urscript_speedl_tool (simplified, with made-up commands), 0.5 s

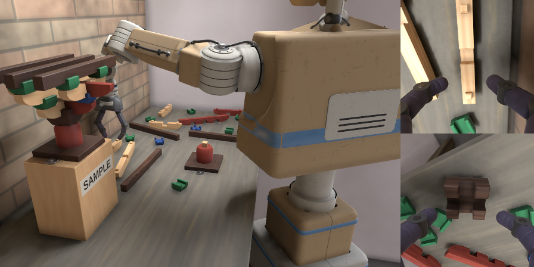R 221 419 1256, -20 97 17, -64 0 -76, 65, tips 0 -41 146, 0 40 146. L -311 423 1033, -1 100 -3, -97 0 26, 42, tips 0 29 146, 0 -29 147. Base. Camera 487, 0 37 93, 100 -1 0

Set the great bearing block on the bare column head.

right: speedl(in_tool([0.013, -0.002, 0.057, 0.00, 0.00, 0.01]), a=5)
right: rq_move(122)
right: set_thumb([0.000, 0.000, 0.000])
right: set_index([0.000, 0.000, 0.000])
left: speedl(in_tool([-0.004, 0.001, 0.057, 0.02, -0.01, -0.02]), a=5)
left: rq_move(206)
left: set_thumb([0.000, -0.013, 0.000])
left: set_index([0.000, 0.015, 0.000])
set_base([0.000, 0.000, 0.000])
